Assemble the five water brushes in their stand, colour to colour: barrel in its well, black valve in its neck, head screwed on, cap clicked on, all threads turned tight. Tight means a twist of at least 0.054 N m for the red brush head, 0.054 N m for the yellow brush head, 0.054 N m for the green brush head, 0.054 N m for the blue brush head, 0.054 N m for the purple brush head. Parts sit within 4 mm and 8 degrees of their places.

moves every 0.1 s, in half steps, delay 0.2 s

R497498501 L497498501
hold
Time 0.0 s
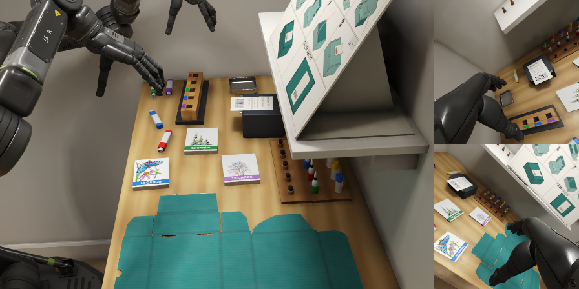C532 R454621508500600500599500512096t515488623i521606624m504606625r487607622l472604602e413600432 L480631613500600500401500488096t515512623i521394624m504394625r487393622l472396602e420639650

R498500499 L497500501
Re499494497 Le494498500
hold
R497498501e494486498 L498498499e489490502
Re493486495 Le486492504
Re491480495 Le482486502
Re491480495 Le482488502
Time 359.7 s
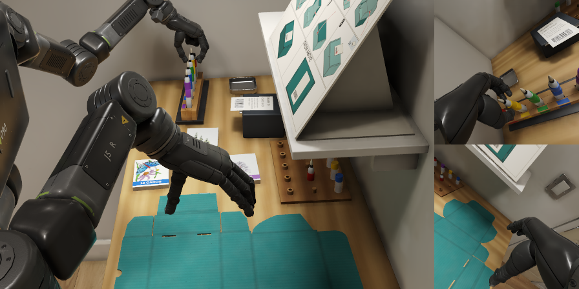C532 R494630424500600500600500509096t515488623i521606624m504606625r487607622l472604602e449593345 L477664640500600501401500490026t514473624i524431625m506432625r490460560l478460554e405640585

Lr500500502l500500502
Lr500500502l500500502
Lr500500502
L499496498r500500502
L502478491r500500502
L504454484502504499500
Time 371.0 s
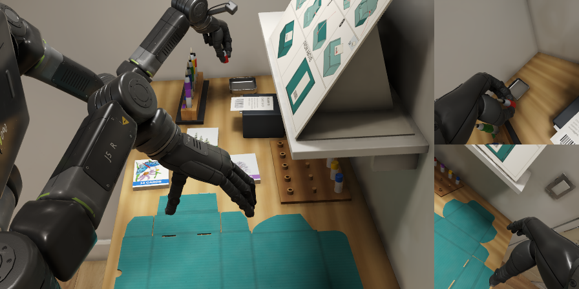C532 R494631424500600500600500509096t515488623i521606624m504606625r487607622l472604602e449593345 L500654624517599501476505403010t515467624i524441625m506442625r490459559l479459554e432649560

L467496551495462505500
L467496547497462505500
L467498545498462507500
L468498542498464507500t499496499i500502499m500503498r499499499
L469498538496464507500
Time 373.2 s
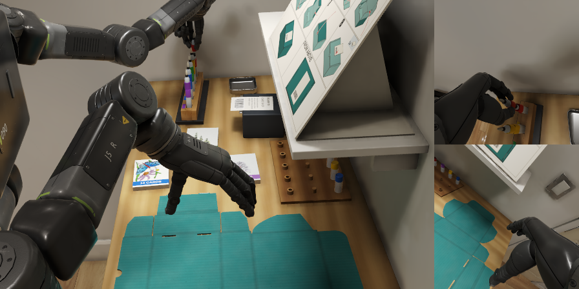C532 R494631424500600500600500509096t515488623i521606624m504606625r487607622l472604602e449593345 L479658652501600500560500420011t515467625i524441626m506442625r490458560l478459554e441624574

L496502499499500502500
L496506499
L496506499
L497506497
L497506497
L498508499
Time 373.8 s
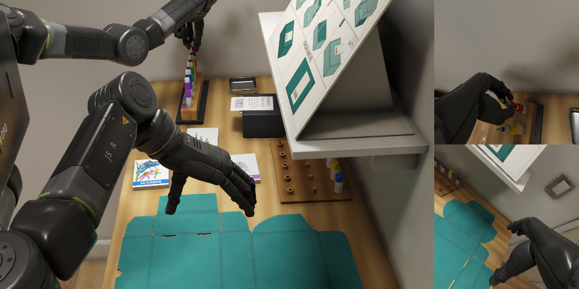C532 R494631424500600500600500509096t515488623i521606624m504606625r487607622l472604602e449593345 L478660653499600500560500420011t515467625i524441626m506442625r490458560l478459554e441624574

L498508499
L499506498
L499506498t500496499i500503499m500501500r500500501l501501500
L499506498
L498508499
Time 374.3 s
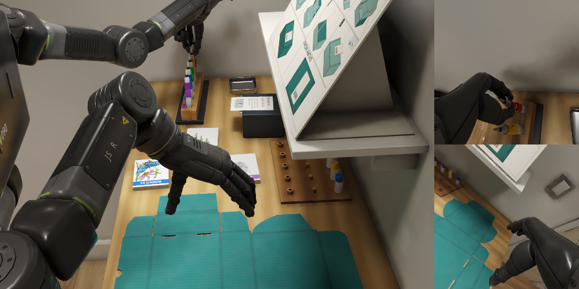C532 R494631424500600500600500509096t515488623i521606624m504606625r487607622l472604602e449593345 L478662652499600500560500420011t515467625i524441626m506442625r490458560l478459554e440625574

hold
L497502497
Lt501495498m500502499
Lm500503499r500500499
hold
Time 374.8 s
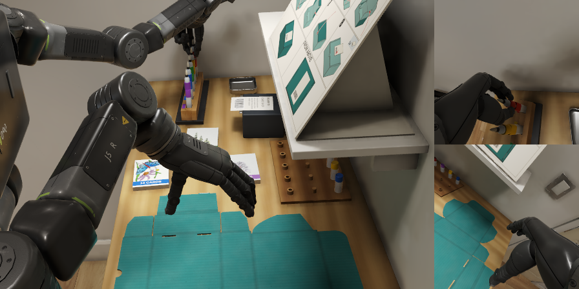C532 R494631424500600500600500509096t515488623i521606624m504606625r487607622l472604602e449593345 L478664652500600500560500420010t515467624i524442625m506442625r490458561l479460555e440626574

L499500498500504500500t501493498i499504499m500503499l500499499
L499500498500530500500t502487496i498507498m500505498r500500499
L499500498500560500500t502481494i498509497m499508497r500499498l500499498
L498500499499586498500i498510497r500499497
L496500499499602498500t502483494l500499498
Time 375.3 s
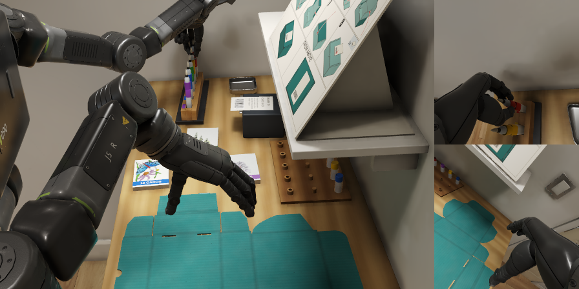C532 R494631424500600500600500509096t515488623i521606624m504606625r487607622l472604602e449593345 L478664652499600500548500412009t515466624i524442625m506443625r490458560l478459554e439629573

L496500499500608500500t501485495m500506497r500499498
L498500499500608500500t501488496i498508497m501505498e429530522
L498500499500610500500t501490497i499507497m501504498
L498500499500610500500t500491498i499506498m500503499
L498500499500610500500t500492498
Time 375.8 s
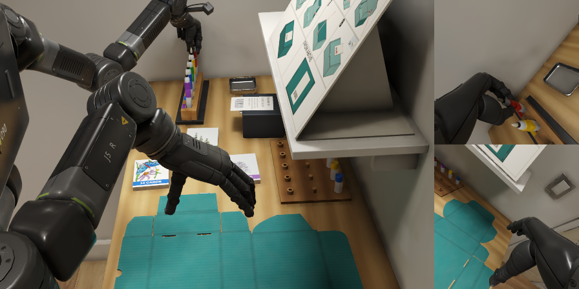C532 R494630424500600500600500509096t515488623i521606624m504606625r487607622l472604602e449593345 L478664652499600500453499412008t516466624i524441626m506443625r490457556l478458551e419644576

L498500501499606498500t500493498i499504499m500502499
L498500501499596498500t500498499i500501499m500501499
L499500498499578498500t500501500i500499500m501500500
L499494498499532498500t500501500i500499500m500499500
L499490498499488498500t500502500i500498500m500498500
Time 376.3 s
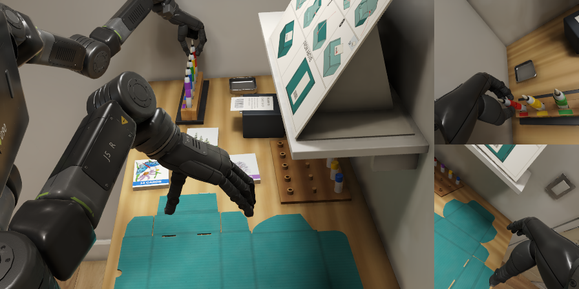C532 R494630424500600500600500509096t515488623i521606624m504606625r487607622l472604602e449593345 L478664653499600500404499474010t516467624i524441625m506443625r490457556l478458551e414635585

L501490496500454500500t500502500i500498500m500497500
L501492496500436500500t500505500i500493500m500493500r500501501l500501501
L499496498500420500500m500493500r500501502e510546462
L499498498500408500500i499496500r500503504l501502504
L501498498500402500500r500502506l501502506
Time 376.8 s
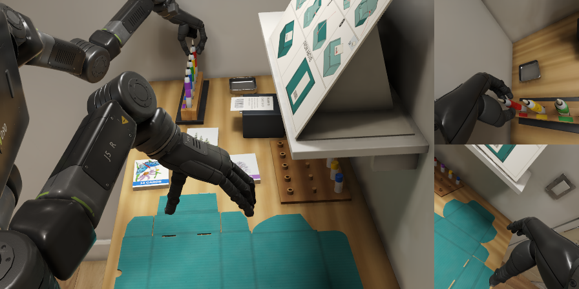C532 R494630424500600500600500509096t515488623i521606624m504606625r487607622l472604602e449593345 L478663652500600500418500443022t516472624i524434626m506436625r490458557l478459552e414640582

L501496498502400501500t499500500m500499501r500500504
L502496499502402501500r500500503l500500504
L501496498501400502500r500500502
L501496498501400502500r500500502
L501496498501402502500t500497500i500504500m500503500r500500502
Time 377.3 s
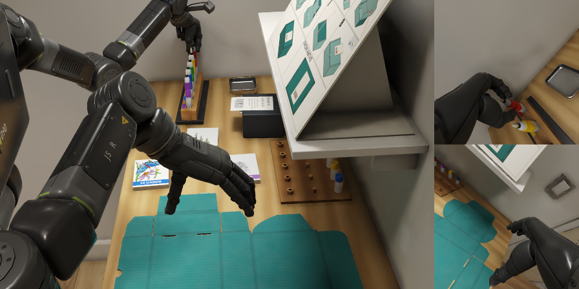C532 R494630424500600500600500509096t515488623i521606624m504606625r487607622l472604602e449593345 L478663652500600500491500400024t515473624i524433626m506433626r490460564l478461559e425642574

L501496498501412502500t500495500i500506500m500506500
L499494498501428502500i500506500
L498494499501458502500t500496500i500505500m500506500
L496496499500484500500t500496500
Lt501495499i500503499m500503499
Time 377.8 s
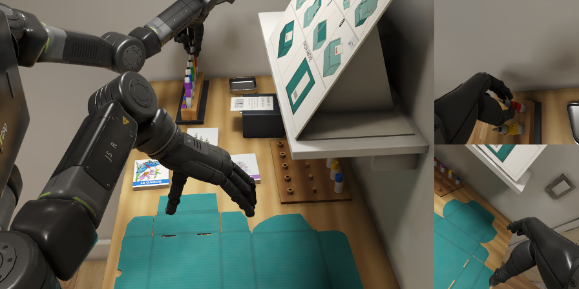C532 R494631424500600500600500509096t515488623i521606624m504606625r487607622l472604602e449593345 L478663652499600500557500418013t515468624i524440626m506439626r490460566l478461559e439627574

Lt501488496i499506498m500505497r500500498l501500498
Lt502484494i499508497m500507496r500500497
L499498498500516500500t501487496i499507498l501500497
L499498498500544500500t501486495i498508497m499508496r500500497
L499498498500572500500t501485495i498509497m499509496r500500497l500500498
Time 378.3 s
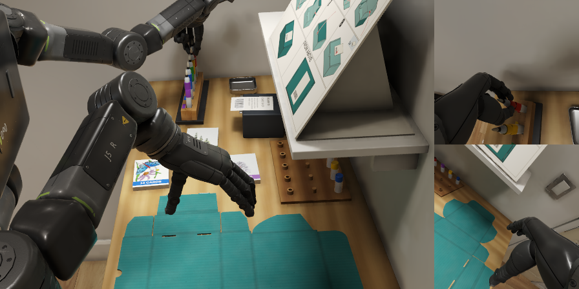C532 R494631424500600500600500509096t515488623i521606624m504606625r487607622l472604602e449593345 L478663652500600500557500418008t516465624i524442625m506441625r490460563l479460557e439627574

L498496499499594498500i498508497m499508497l500500498
L495496497499604498500m500508497r500500497l500499498
L496496499500606500500t500485495l500499498
L496498499500608500500
L498498499499606498500t500487496i499507498m500507498r500499498l500499498
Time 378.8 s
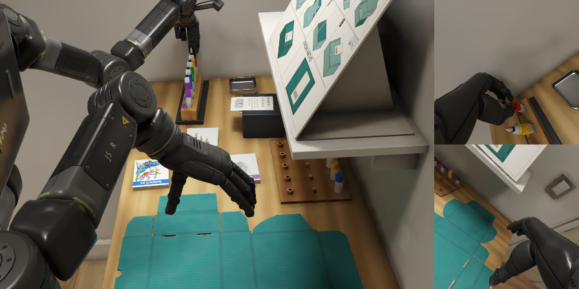C532 R494631424500600500600500509096t515488623i521606624m504606625r487607622l472604602e449593345 L478663652500600500486499401008t516465624i524442625m506442625r490460559l479460554e427641573

L498496499499606498500m500506498l500499498
L498496501500606500500t500488496i499506498
L498498501499600498500t500494498i499503499m500503498
L498496501498588499500t500500499i499500500m500500499r500501501l500501501
L498496499498554499500t500501500i500499500m500499500
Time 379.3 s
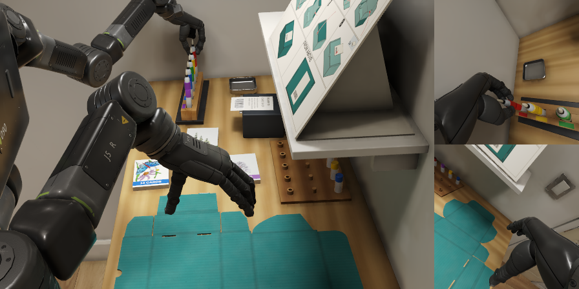C532 R494630424500600500600500509096t515488623i521606624m504606625r487607622l472604602e449593345 L478663653499600501412499453008t516466624i524442625m506442625r491459557l478459552e415640582

L497494497499508498500t500501500i500498500m500498500
L499496496500468500500t500501500i500498499m500498500
L499496496500444500500t500502500i500498500m500497500
L499498496500426500500t500506500i500493500m500493500r500500502l500500502
L499498498500412500500t500505500i500494500m500494500l500500503
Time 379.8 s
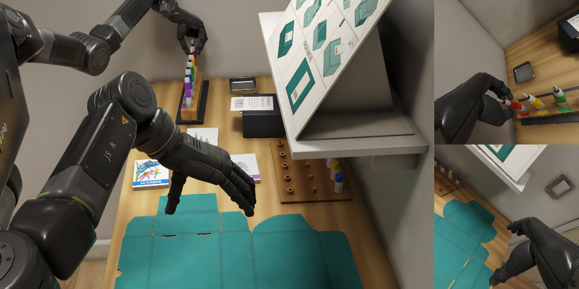C532 R494630424500600500600500509096t515488623i521606624m504606625r487607622l472604602e449593345 L478663653500600500405500468014t516468624i524440625m506439625r491460558l478460553e414634586

L501498498500404500500r499499505l500501503
L503498497500402500500t499501500m500499500r499500504l500500502
L503498497500402500500r500501503l500500502
L501496498501402502500r500500502
L501498498501400502500r500500502l501500502
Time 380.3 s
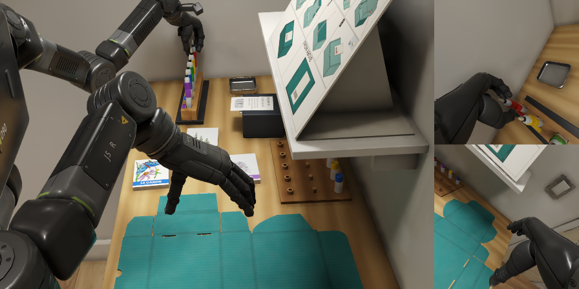C532 R494630424500600500600500509096t515488623i521606624m504606625r487607622l472604602e449593345 L478663652500600500457500410025t515473624i524433625m506433625r490460563l478460556e417644577

L501496498501400502500
L501496498501406502500t500496500i500504500m500505500r500500502l501501502
L500496500501418502500r500500501
L499496498500442500500t500496500i500504500m500505500
L498496499500472500500t500497500i500504500m500505500
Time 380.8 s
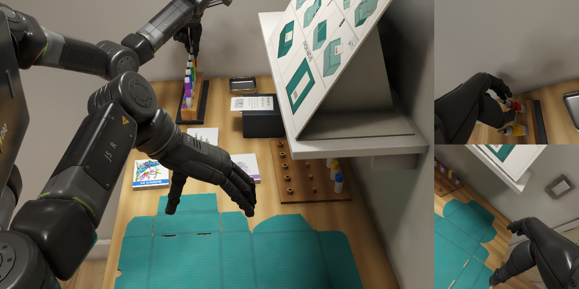C532 R494631424500600500600500509096t515488623i521606624m504606625r487607622l472604602e449593345 L478663652500600500541500409021t515472624i524435625m506435625r490460566l479460559e434635573

Lt500497500i500504500
L498496499t500497500i500504500
Lt500501500i500499500
L499496498500506500500t500496499i499501500m500503499r500500499
L499498498500530500500t501491498i499503499m500505498r500500497l500500497
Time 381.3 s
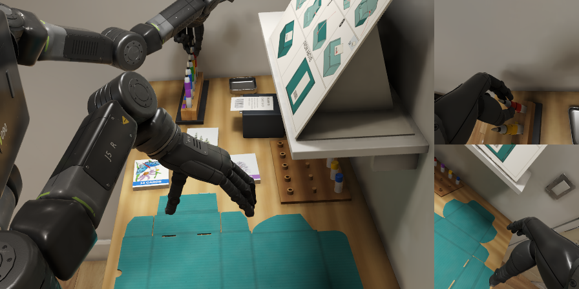C532 R494631424500600500600500509096t515488623i521606624m504606625r487607622l472604602e449593345 L478663652500600500557500418012t515468624i524441625m506440626r490460566l479461559e439627574

L498498499500558500500t501492498m500504498l501500497
L495498497500584500500t500493498r500500497
L497498497499598498500t500491497i499504498m500505498r500500497l501499498
L498496499499604498500t500489496i499505498l500500498
L496496499500608500500t500488496i499506498m500506497r500500497l500500498
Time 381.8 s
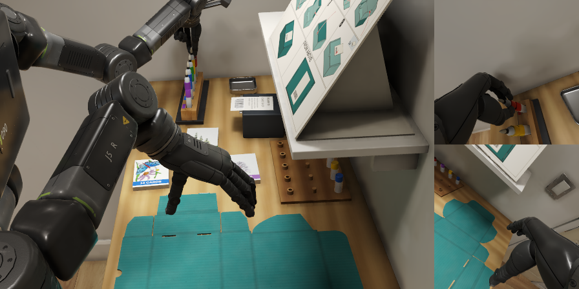C532 R494631424500600500600500509096t515488623i521606624m504606625r487607622l472604602e449593345 L478663652499600500515500401010t516466624i523441625m506442625r490460563l479461556e432637573

L496496499500606500500t500486495i499507498m499507497r500500497l500500498
L498496499500608500500t500485494i499508497m499508496l500499498
L498496501499606498500r500499497l500499498
L498498501499604498500t500489496i499506498m500506497r500499499
L498496501499594498500t500496499i500502499m500502499r500500501l500501500
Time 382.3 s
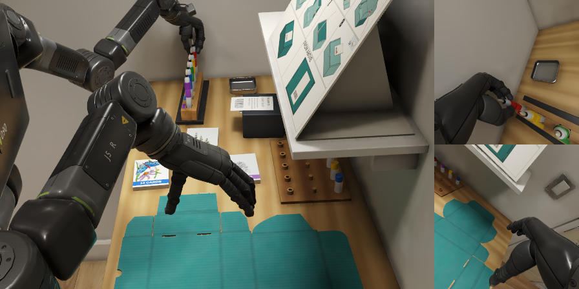C532 R494630424500600500600500509096t515488623i521606624m504606625r487607622l472604602e449593345 L478663652499600500428499431008t516465623i523441625m506442625r490460559l479460553e416643579

L498496499498574499500t500501500i500499500m500499500l500501501
L498496499498530499500t500501500i500498500m500498500
L499496498500486500500t500502500i499498500m500498500
L499498496500454500500t500502500i500498500m500497500
L499498496500436500500t500504500i500496500m500496500
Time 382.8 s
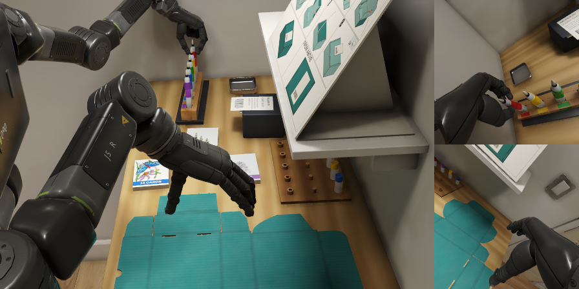C532 R494630425500600500600500509096t515488623i521606624m504606625r487607622l472604602e449593345 L478663653500600500402500481012t516467623i524439625m506440625r490460559l478460553e414631588

L499498496500420500500m500495500r500500501l500500501
L501498498500408500500m500496500r500500503l501500503e522540459
L501498498500402500500t499502501i500498501r500500504l501500504
L503498497500400500500r500500504
L501498498501400502500m501499501r500499503l500500503
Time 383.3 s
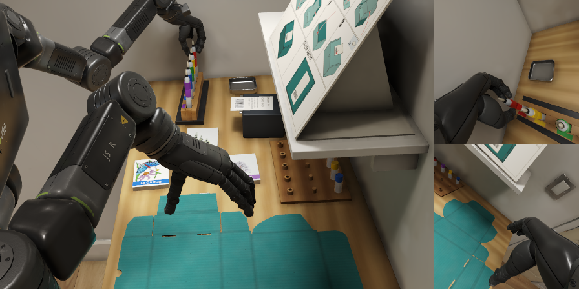C532 R494630424500600500600500509096t515488623i521606624m504606625r487607622l472604602e449593345 L478663652500600500442500419022t516472624i523434625m506434625r490460562l479461556e416643578

L501498498501400502500t500501500r500500502
L501496498501402502500r500500502l500500502
L501496498501402502500t500497500i500504500m500503500
L499496498501412502500t500495500i500506500m500506500
L499496498501428502500i500507500
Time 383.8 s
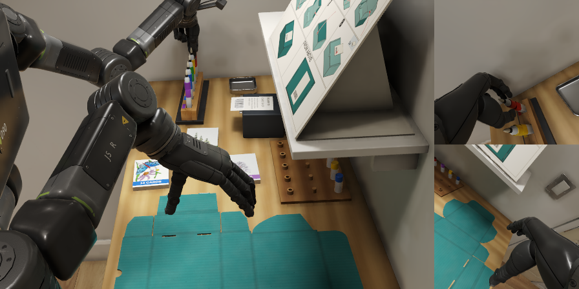C532 R494631424500600500600500509096t515488623i521606624m504606625r487607622l472604602e449593345 L478663652500600500518500402024t515473624i524433626m507433626r490460566l479461559e428640573

L499496498500458500500t500496500i500505500m500506500
L498496499500484500500t500496500
Lt500496499i500504499m499503499
Lt501488496i499507497m499505497r500500498l500500498
Lt501484495i499508497m499507496r500500497
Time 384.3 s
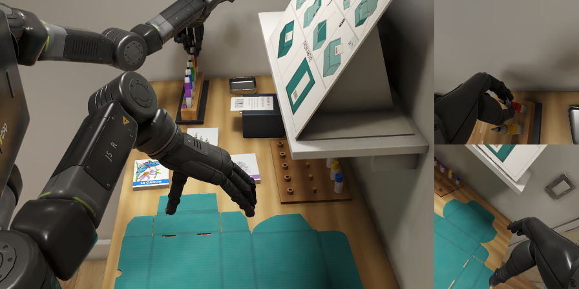C532 R494631424500600500600500509096t515488623i521606624m504606625r487607622l472604602e449593345 L478663652500600500557500418012t515468625i524441626m506440626r490460566l479461559e439627574

Lt501487496i499506498m500506497l501500497
L499496498t501489497r500500497
L499496498500522500500t501490497m500505498r500500497l501499498
L498496499500550500500t501491497l500500498
L497498497500578500500r500500497l500500498
